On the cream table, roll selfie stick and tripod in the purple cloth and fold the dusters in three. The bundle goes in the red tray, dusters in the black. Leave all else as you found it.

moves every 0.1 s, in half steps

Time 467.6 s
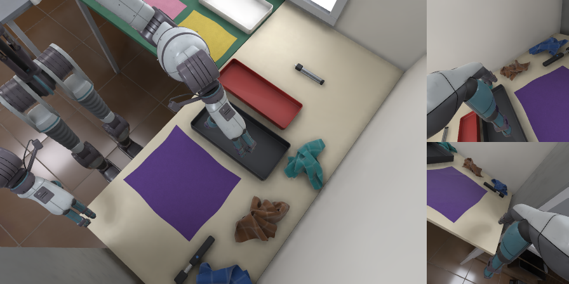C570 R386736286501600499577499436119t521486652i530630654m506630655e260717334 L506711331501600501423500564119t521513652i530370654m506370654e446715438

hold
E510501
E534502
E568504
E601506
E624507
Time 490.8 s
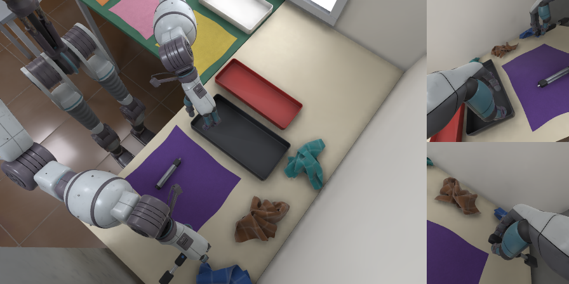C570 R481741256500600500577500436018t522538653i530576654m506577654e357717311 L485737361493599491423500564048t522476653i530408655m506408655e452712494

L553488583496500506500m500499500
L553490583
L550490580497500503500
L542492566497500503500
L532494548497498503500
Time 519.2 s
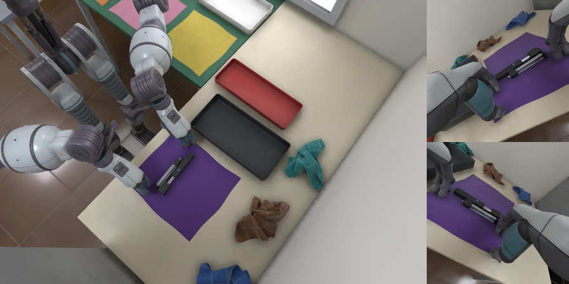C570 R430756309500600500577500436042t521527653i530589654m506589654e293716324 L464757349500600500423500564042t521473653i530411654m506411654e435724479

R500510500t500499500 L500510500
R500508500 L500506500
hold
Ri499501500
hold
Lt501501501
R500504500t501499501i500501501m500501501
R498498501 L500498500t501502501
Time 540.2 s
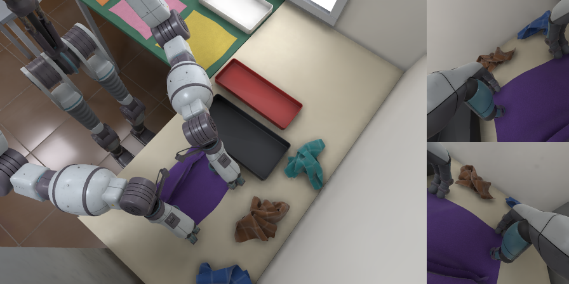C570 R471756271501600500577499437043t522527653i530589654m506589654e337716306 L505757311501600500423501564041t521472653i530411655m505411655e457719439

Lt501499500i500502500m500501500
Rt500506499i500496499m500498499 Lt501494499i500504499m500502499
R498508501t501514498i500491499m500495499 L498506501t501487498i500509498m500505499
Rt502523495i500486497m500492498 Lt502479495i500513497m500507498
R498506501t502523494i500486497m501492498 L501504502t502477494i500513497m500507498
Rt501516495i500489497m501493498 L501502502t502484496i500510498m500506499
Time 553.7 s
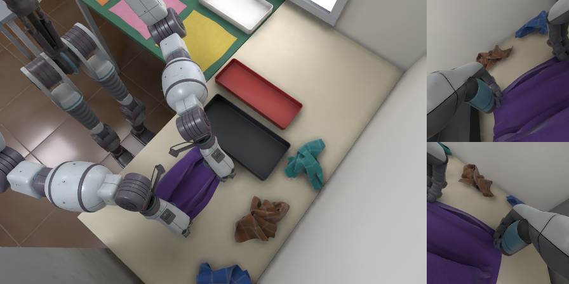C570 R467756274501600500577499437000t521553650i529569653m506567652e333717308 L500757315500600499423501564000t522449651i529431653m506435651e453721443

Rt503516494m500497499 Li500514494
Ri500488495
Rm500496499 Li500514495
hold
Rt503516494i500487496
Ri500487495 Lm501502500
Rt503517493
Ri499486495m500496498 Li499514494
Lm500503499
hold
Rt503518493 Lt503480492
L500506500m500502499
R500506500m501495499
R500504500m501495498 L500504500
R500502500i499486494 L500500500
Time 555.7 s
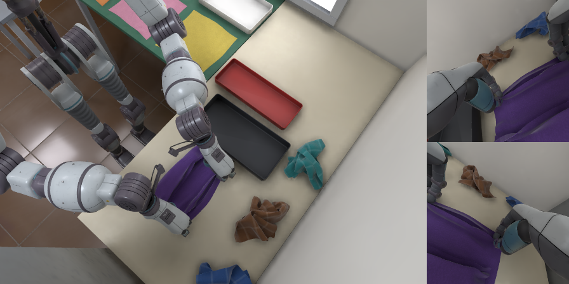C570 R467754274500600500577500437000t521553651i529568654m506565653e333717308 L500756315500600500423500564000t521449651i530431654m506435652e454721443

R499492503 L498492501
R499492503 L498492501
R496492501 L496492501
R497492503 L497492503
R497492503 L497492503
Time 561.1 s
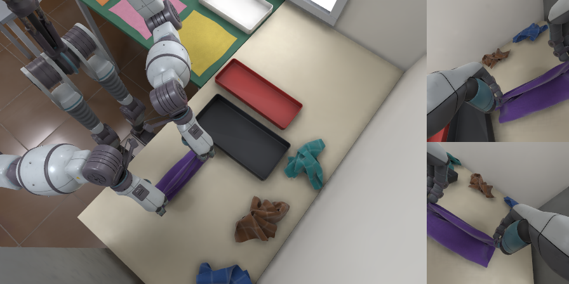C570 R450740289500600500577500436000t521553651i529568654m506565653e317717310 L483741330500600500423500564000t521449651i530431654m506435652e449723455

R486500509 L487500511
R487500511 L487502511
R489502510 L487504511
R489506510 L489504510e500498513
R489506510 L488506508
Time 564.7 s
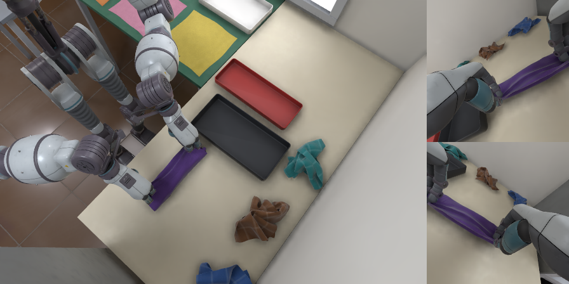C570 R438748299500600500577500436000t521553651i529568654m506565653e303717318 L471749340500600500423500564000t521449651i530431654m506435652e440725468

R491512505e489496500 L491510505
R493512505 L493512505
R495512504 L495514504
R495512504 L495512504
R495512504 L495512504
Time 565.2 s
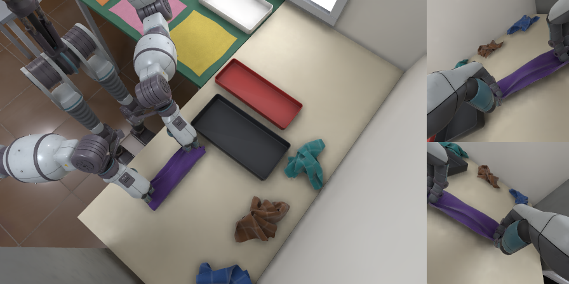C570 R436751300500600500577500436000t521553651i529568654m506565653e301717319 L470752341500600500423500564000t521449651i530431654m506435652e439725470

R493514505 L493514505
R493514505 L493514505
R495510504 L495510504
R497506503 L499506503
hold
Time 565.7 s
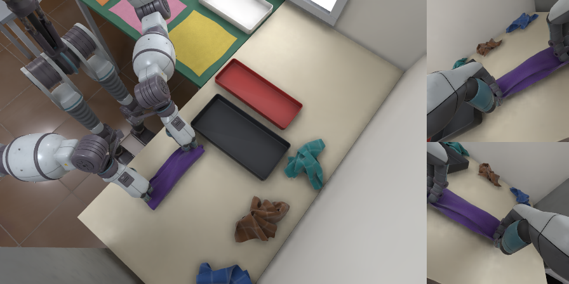C570 R435754301500600500577500436000t521553651i529568654m506565653e299717320 L468755342500600500423500564000t521449651i530431654m506435652e437725471

R500502500 L500502500
hold
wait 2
R498504501 L499502503
R498506501 L497506503
R495506504 L495508504
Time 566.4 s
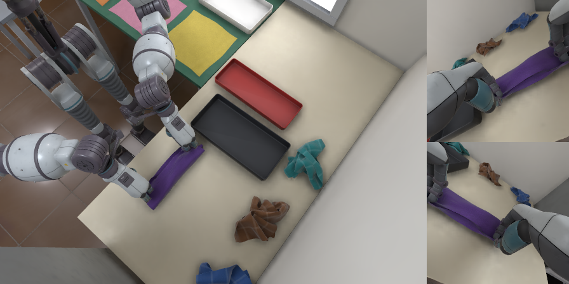C570 R435754301500600500577500436000t521553651i529568654m506565653e299717320 L468755342500600500423500564000t521449651i530431654m506435652e437725472

R495506504 L495506504
R495504504t502513495i500490496m500498499 L495504504t502486495i500510496m500500501
R495502504t501501500i500497499m500502501 L495502504t501498499i500503499m500496502
R495500504t501490502i500505501m500508502 L495502504t500508502i500495501m500491503
R495502504t501492502i500503500m500506501 L495502504i500497501m500494502
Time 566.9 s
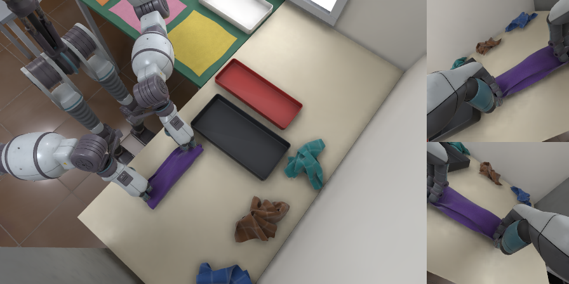C570 R433755302500600500577500436000t521551652i529569654m506568654e297716321 L467756343500600500423500564000t521450652i530431654m506431654e436725473

R495500504t501489502i500506501m500507501 L495502504t500511502i500492501m500493501
R495500504t500496501i500502500m500502500 L496500506t500504501i500498501m500498500
R495500504t500495500i500504500m500504500 L496500506t500504500i500496500m500496500e505496507
R495500504t500499500i500501500m500501500 L495500504t500501500i500499500m500499500
R494500506t500496500i500504500m500504500 L495500504t500504500i500496500m500496500
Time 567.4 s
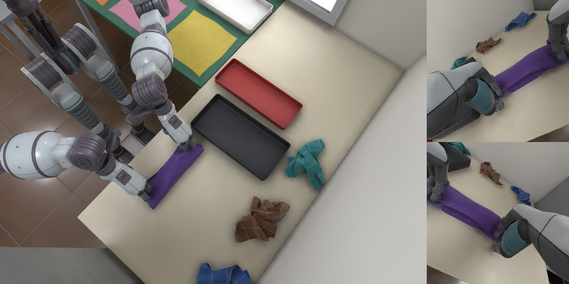C570 R432755303500600500577500436015t522540653i530575654m506575654e296716322 L466756344500600500423501564015t521460653i530424655m506424655e436725474

R492502507t500499500i500502500m500502500 L494502506t500501500i500499500m500499500
R490502508t500496500i500505500m500505500 L491502510t500504500i500496500m500496500
R490500508t500499500i500501500m500501500 L489500510t500501500i500499500m500499500
R489500510t500496500i500503500m500504500 L488500508t500504500i500496500m500496500
R489500510t500498500i500501500m500501500 L488500508t500501500i500499500m500499500
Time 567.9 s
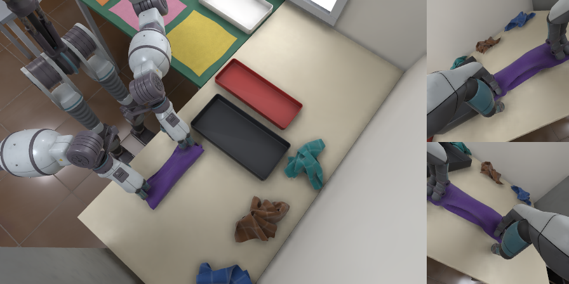C570 R430755305500600500577500436021t522537653i530579654m506579654e294716323 L464757346500600500423500564022t521463653i530421655m506421655e434725477

R489500510t500497500i500503500m500503500 L488500508t500503500i500497500m500497500
R489498510m500501500 L489500510t500501500i500499500m500499500
R490494508t500498500m500502500 L490494508t500502500i500498500m500498500
R492490507i500501500 L492488507
R495482504 L493480505
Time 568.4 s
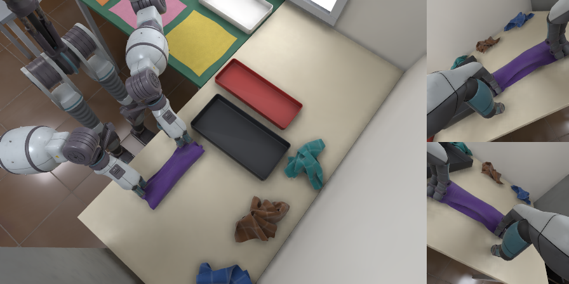C570 R427754307500600500577500436028t521534653i530582654m506583654e291715324 L461755348500600500423500564028t521466653i530418655m506417655e433724479

R497476503 L495476504
R498472501 L498474501
R498472501 L500474500
R502472499e507498485 L503472497
R505472496 L503472497
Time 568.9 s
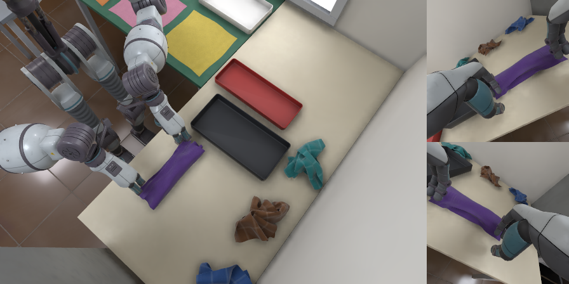C570 R427748308501600500577500436029t521534653i530582654m506583654e291715322 L460749349500600500423501564029t521466653i530417655m506417655e433725477

R505472496 L505470496
R505470496 L505470496e515498488
R504476499 L504476499
R504484499 L504484499
hold
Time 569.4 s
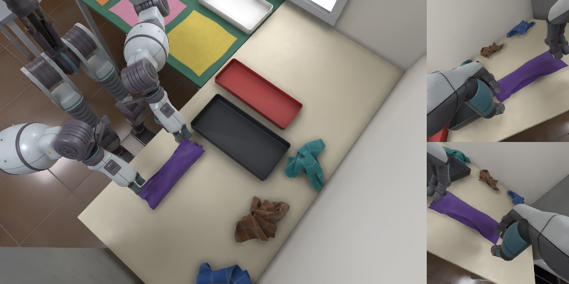C570 R428741307500600500577500436029t521534653i530582654m506583654e294715320 L461743348500600500423500564029t521466653i530417655m506417655e436725475

hold
R499500498
hold
hold
R509512495502500506500 L507510495504500505500
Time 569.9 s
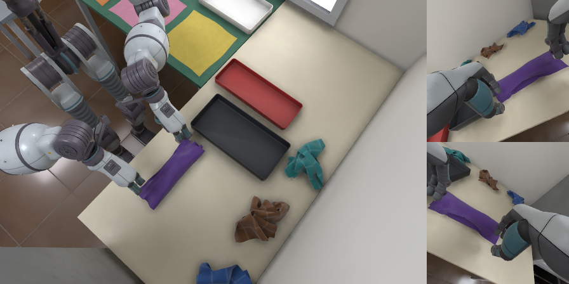C570 R428741307500600500577500436029t521534653i530582654m506583654e294715320 L461742348500600500423500564029t521466653i530417655m506417655e436725474

R515522488505500509500 L514522491507500508500
R521530482508500510500 L519530487508500510500
R521530482510500509500 L517532488508500510500
R519528483510500509500 L518528490508500512500
R518526485508500510500 L516526490508500510500
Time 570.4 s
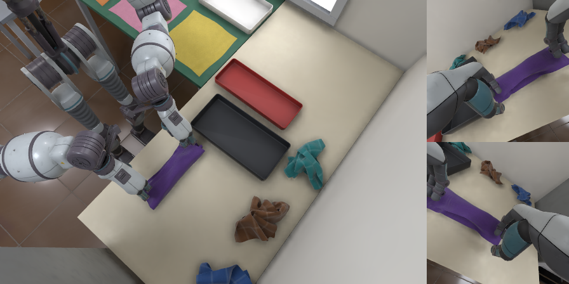C570 R432748303492599507577510437029t521534653i530582654m506583654e302716317 L465749346492599507423490563029t521466653i530417655m506417655e438725469

R511522490505500507500 L509522495505500507500
R505518496 L503518497
R500512500 L500512500
R498512501 L498512501
R498512501 L499514503
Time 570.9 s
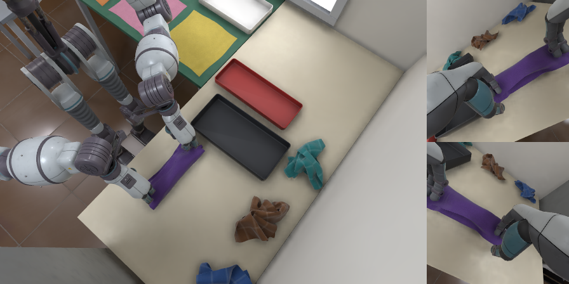C570 R433752302489599509576514437029t521534653i530583654m506583654e305717317 L466753345489599509424486563029t521466653i530417655m506417655e438725468

R500514500 L500514500
R500514500 L502514499
R500514500 L500512500
R495508504 L495508504
R492504507 L492504507
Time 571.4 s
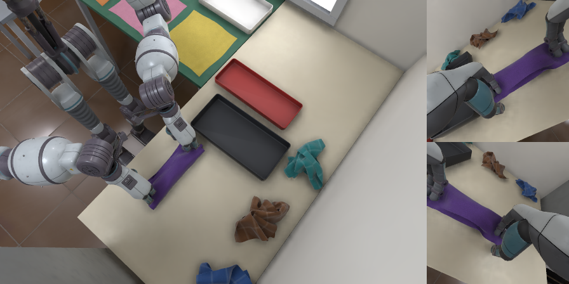C570 R433755302489599509576514437029t521534653i530582654m506583654e304717318 L466756345489599508424486563029t521466653i530418655m506417655e438725469

R489502510i500501501 L490502508
R488502508 L490502508i500499500
R488502508 L490502508
R490504508 L491502510
R490504508i501501500 L491502510m500499500
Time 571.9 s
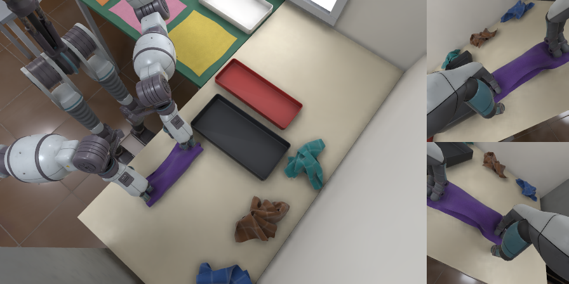C570 R431755304490599509576513437029t521533653i530583655m506583654e301717319 L463756347489599508424486563029t521466653i530417655m506417655e436725471

R488504508 L490502508e503498508
R486504509 L490502508
R488504508 L490502508
R488504508 L490502508
R488504508i499500500 L490502508
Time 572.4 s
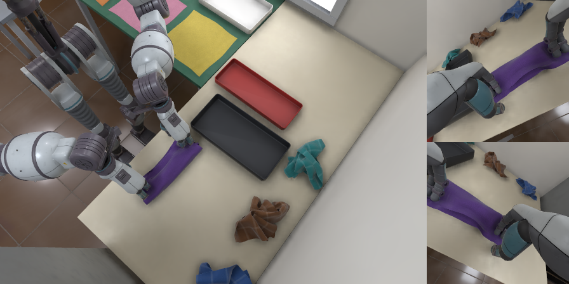C570 R428755307490599509576513437029t521533653i530584655m506583654e299717320 L461756349489599508424487563029t521466653i530417655m506417654e436725473

R488504508 L490502508
R490504508 L492502507
R491504505 L496502506
Ri500499499
R498504501
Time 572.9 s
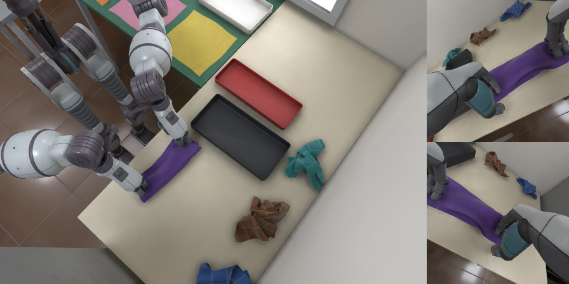C570 R426755308490599509576513437029t521533653i530583654m506583654e297716321 L459756350489599508424487563029t521466653i530417655m506417654e435725475

Lm499500500
L500502500i500501500
Ri500500501 Lm500501500
hold
Rt500499500i500501501m500501500 Lt500501500i500499500m501500500
R500498500 L500498500m500499500
R500494500i501502500 L500494500
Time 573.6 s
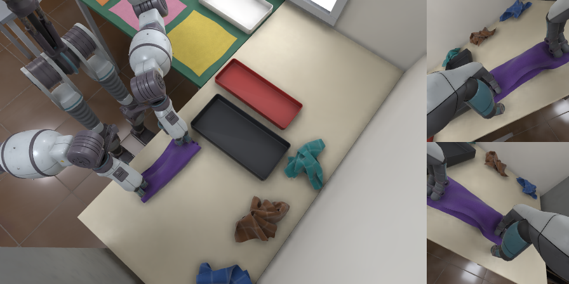C570 R426755308490599509576514437030t521533653i530582655m506583654e297716321 L459756351489599508424486563030t521467653i530417654m506417654e435725475

R501488497t500499500i501502500m500501500 L502486499t501502500i499498500m500498500
R501482497i500501500 L502480499t501501500i500499500m500499500
R501478497 L501478497t500502500i500498500m500498500
R500478500t500499500i500501500m500501500e506496487 L501478497t500501500i500499500m500499500
R499478496 L502478495t500503500i500497500m500497500
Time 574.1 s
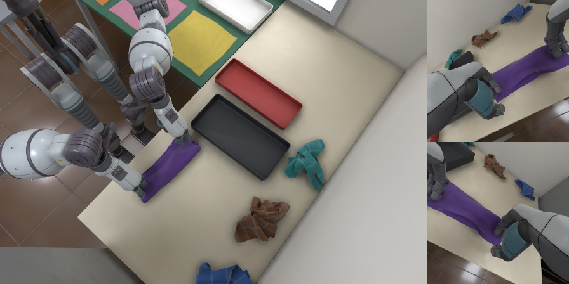C570 R426750308489599509576514437032t521532653i530584655m506584654e298716319 L459752350489599508424486563034t521469653i530415655m506415654e436725473

R497478491499500498500 L501478491499500498500t500501500i500499500m500499500
R493476481499500496500 L501478485499500496500t500504500i500497500m500497500
R488476477497500497500t500499500m500501500 L500476481496500495500t500501500i500499500m500499500
R484476474496500495500 L500474477495500493500t500504500i500496500m500497500
R484476474496500495500 L500476477495500493500t500501500i500499500m500499500
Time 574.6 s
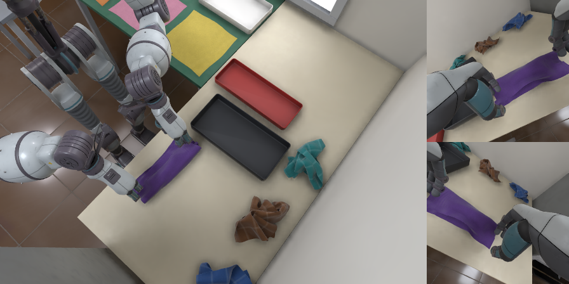C570 R424744303493600506577510437034t521531653i530585655m506586654e295713316 L460745346493600506423491563042t521473653i530411655m506411654e436726469

R484476474496500495500i500501500 L502476476495500493500t500504500i500497500m500497500
R486476473496500495500t501499500 L500478477494500496500t500501500i501500500m500499500
R488478472496500495500m500501500 L501480474496500495500t500504500i500497500m500496500
R487480469497498497500 L503484473497502497500t501500500i500499500m500499500
R484484467497496497500t500499500i500501500 L505488471497504497500t500504500i500496500m500497500
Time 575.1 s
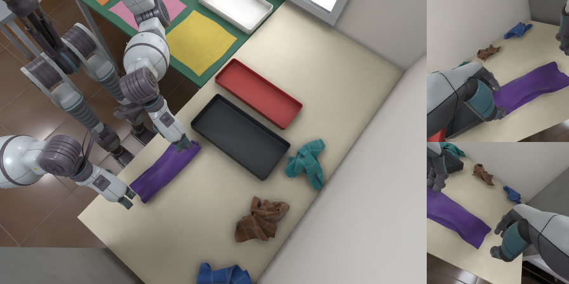C570 R421738295496600503578505437036t522530653i530586655m506587654e289709313 L461740339497600502423496564047t521476653i530408655m506408655e437727463

R485486465497494497500 L505494471497504497500t500501500i500499500m501500500
R485490465499494496500t500499500m500501500 L504498469499504496500t500504500i500497500m500497500
R485488463499494496500 L503498467499506498500t500501500i499500500m500499500e515496476
R485488463497494499500t500499500i500501500m500501500 L505498466497506499500t500504500i500497500m500496500e517496475
R485486465497494499500t500499500 L506496468497504499500t500501500i500499500m500499500
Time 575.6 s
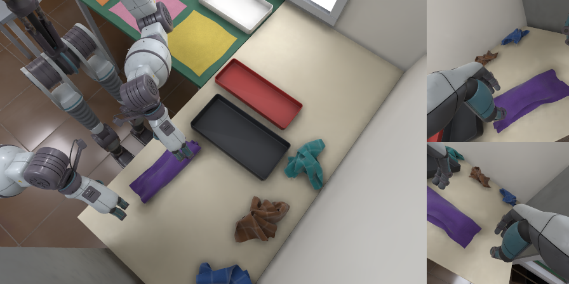C570 R417735287499600501581502441038t521529653i530587655m506588655e283702307 L462739332499600501426499567053t521479653i529406655m506405655e440726456

R487492470499496498500 L504500475497504499500t500503500i500496500m500497500
R490492478499496496500 L503496480t500506500i500494500m500494500
R493496487 L500498489t500509500i500491500m500491500
Lt501511500i500490500m500490500
L500500500i500492500m500492500
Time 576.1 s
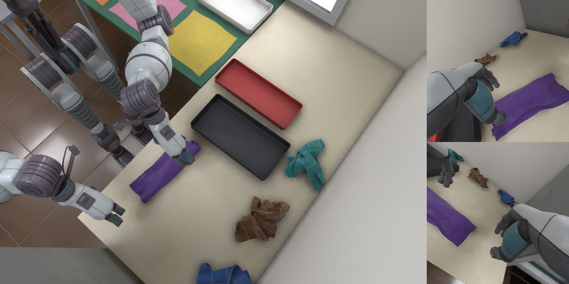C570 R415734282500600500582500443039t521528653i530588655m506588655e279698304 L462739327500600500427500569076t521490653i530394655m506394655e441726453

R502498499 Lt500505500
Lt500502500
L499502498
L499508498500502500500
L499518496
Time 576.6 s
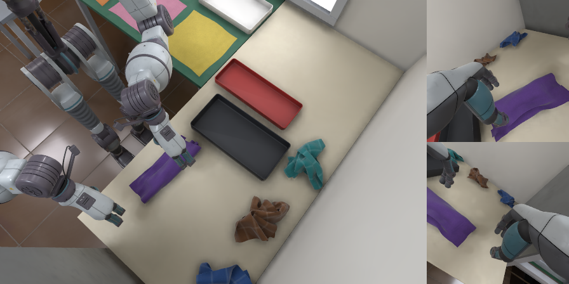C570 R415733282500600500582500443039t521528653i530588655m506588655e279698304 L462739327500600500428500569082t521493653i530391655m506391655e441726453

L501526496
L499532492
L499532492500502500500
L497532492
L498528494
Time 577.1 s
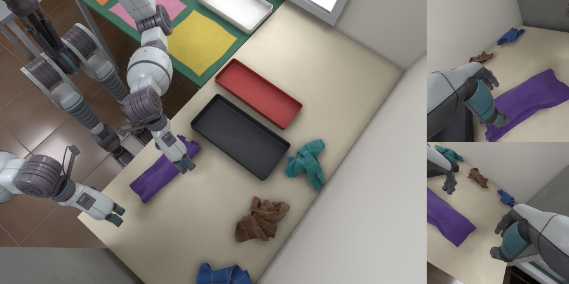C570 R415733282500600500582500443039t521528653i530588655m506588655e279698304 L462747325500600500428500570082t521493653i530391655m506391655e440727454

L499526496
L499520498
L500518500
L501516502
L501516502
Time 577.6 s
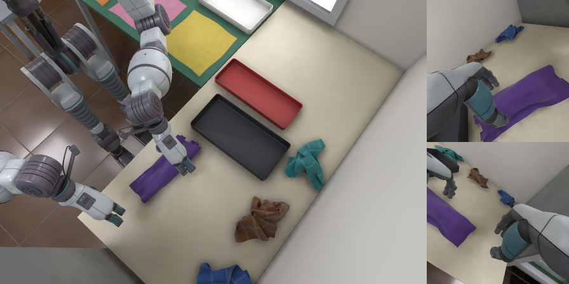C570 R415733282500600500582500443039t521528653i530588655m506588655e279698304 L462752325500600500428500570082t521493653i530391655m506391655e438727455

L500516500
L500516500
L500516500
L500514500
L499512498
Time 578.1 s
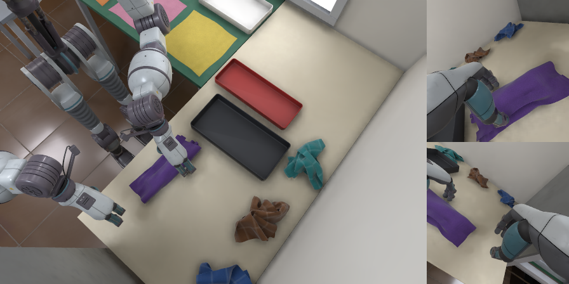C570 R415733282500600500582500443039t521528653i530588655m506588655e279698304 L462756325500600500428500570082t521493653i530391655m506391655e437727456

L500508500
L500504500e508496504
Le508496504
hold
hold
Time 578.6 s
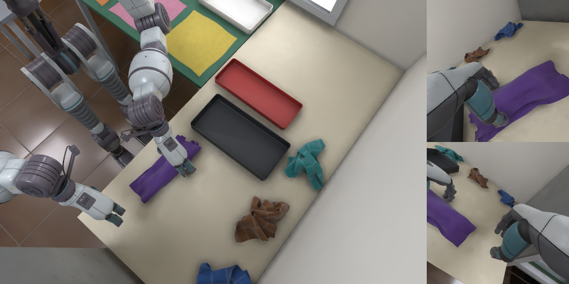C570 R415734282500600500582500443039t521528653i530588655m506588655e279698304 L462757325500600500428500570082t521493653i530391655m506391655e438727456

hold
R500500500
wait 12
Lt500498500i500502500m500502500
Lt500495500i500505500m500505500
hold
Lt500496500i500505500m500505500
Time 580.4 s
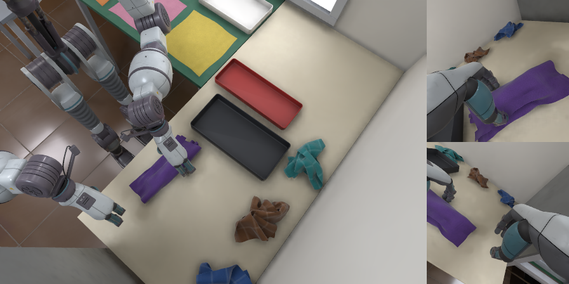C570 R415734282500600500582500443039t521528653i530588655m506588655e279698304 L462757325500600500428500570073t522489653i530396655m506395655e438727456

Lt500496500i500505500m500505500
Lt500496500i500505500m500505500
Lt500496500i500505500m500505500
Lt500496500i500505500m500505500
Lt500496500i500505500m500505500
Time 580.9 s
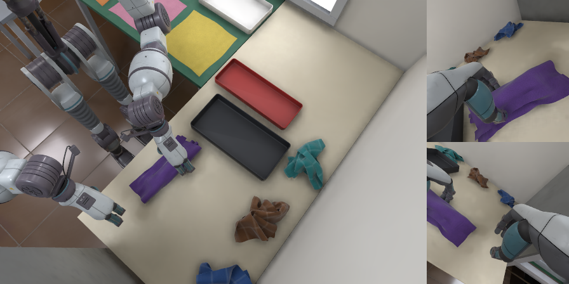C570 R415734282500600500582500443039t521528653i530588655m506588655e279698304 L462757325500600500428500570060t522483653i530403655m506403655e438727456

Lt500496500i500505500m500505500
Lt500496500i500505500m500505500
Lt500496500i500505500m500505500
Lt500496500i500505500m500505500
Lt500495500i500505500m500506500
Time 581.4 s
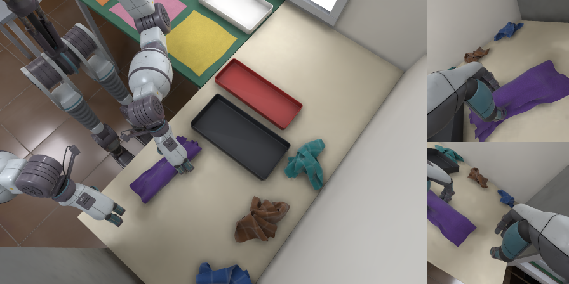C570 R415734282500600500582500443039t521528653i530588655m506588655e279698304 L462757325500600500428500570048t522479653i530411655m506410655e438727456

Lt500495500i500506500m500506500
Lt500494500i500506500m500506500
Lt500499499i500507499m500507499
Lt500497499i500503499m500502499
Lt500488498i500507498m500504498
Lt501480498i500511498m500506498
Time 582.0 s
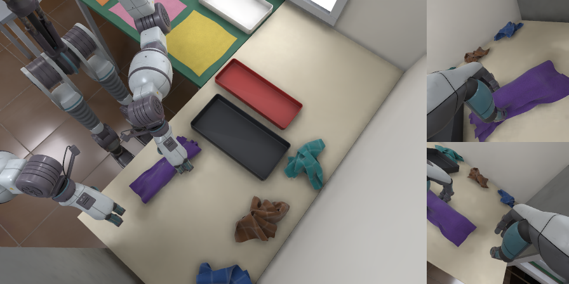C570 R415734282500600500582500443039t521528653i530588655m506588655e279698304 L462757325500600500428500570046t522480653i529414655m506414655e438727456

Lt501475496i500515497m500508498
hold
hold
Li500515496m500508497
hold
hold
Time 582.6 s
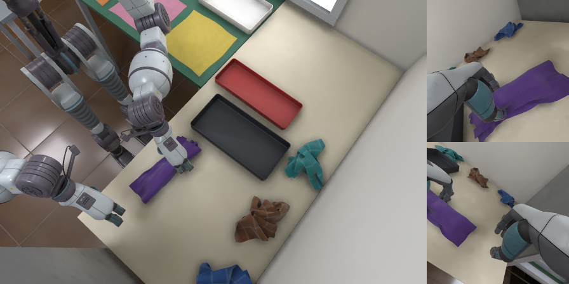C570 R415734282500600500582500443039t521528653i530588655m506588655e279698304 L462757325500600500428500570045t521480654i530414655m506414655e438727456

L500498500
L500496500
L500494500
L500492500
L500490500
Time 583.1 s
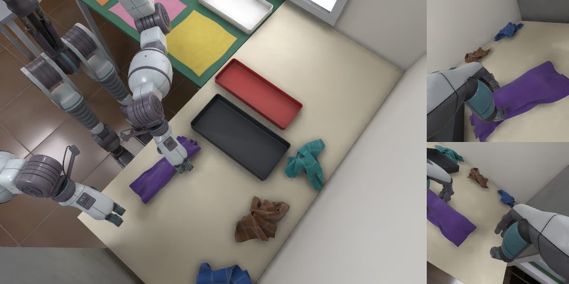C570 R415734282500600500582500443039t521528653i530588655m506588655e279698304 L462756325500600500428500570045t521480654i530414655m506414655e438727456

L500490500
L500490500
L500490500
L500488500
L500486500
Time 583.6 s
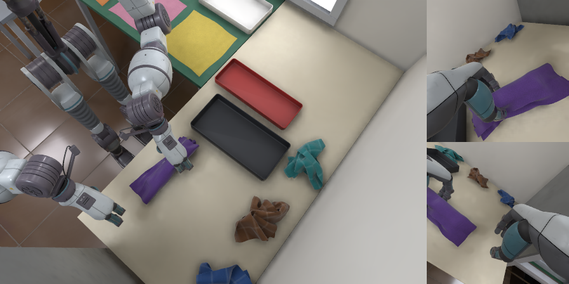C570 R415734282500600500582500443039t521528653i530588655m506588655e279698304 L462754325500600500428500570045t521480654i530414655m506415654e438727456

L500482500
L500482500
L500480500
L500480500
L500480500
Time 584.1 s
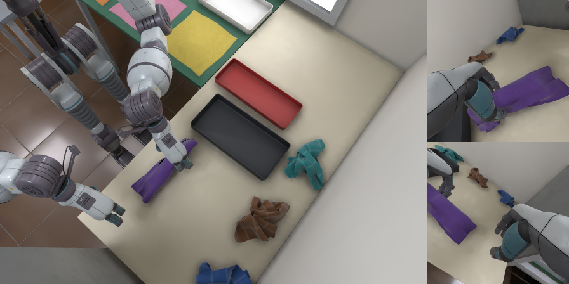C570 R415734282500600500582500443039t521528653i530588655m506588655e279698304 L462749325500600500429500570045t521480654i530414655m506415654e439727455

L500482500
L500484500
L500488500
hold
hold
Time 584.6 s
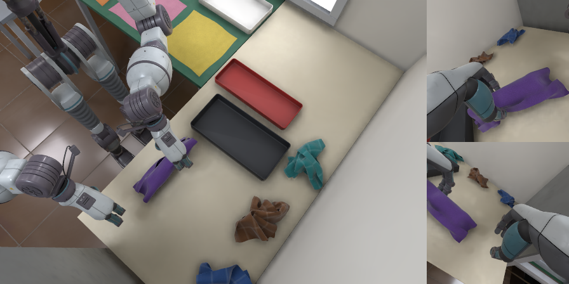C570 R415734282500600500582500443039t521528653i530588655m506588655e279698304 L462746325500600500428500570045t521480654i530414655m506415654e440726454

hold
hold
hold
L500502500
L500506500
L500512500
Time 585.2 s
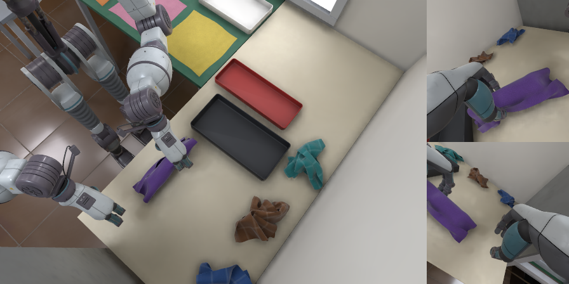C570 R415734282500600500582500443039t521528653i530588655m506588655e279698304 L462747325500600500428500570045t521480654i530414655m506415654e439727454

L500514500
L498516501
L498516501
L500516500
L502516499
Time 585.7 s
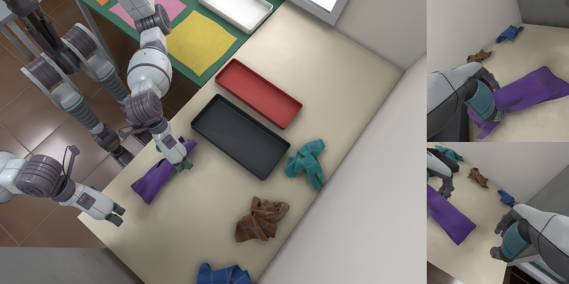C570 R415734282500600500582500443039t521528653i530588655m506588655e279698304 L462751325500600500428500570045t521480654i530414655m506415654e438727455

L500516500
L500516500
L500516500
L500516500
L500512500
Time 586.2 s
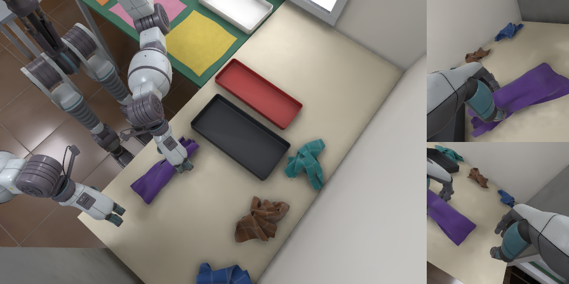C570 R415734282500600500582500443039t521528653i530588655m506588655e279698304 L462756325500600500428500570045t521480654i530414655m506414655e437727456

L500508500e506498504
L500504500
L500504500
hold
hold
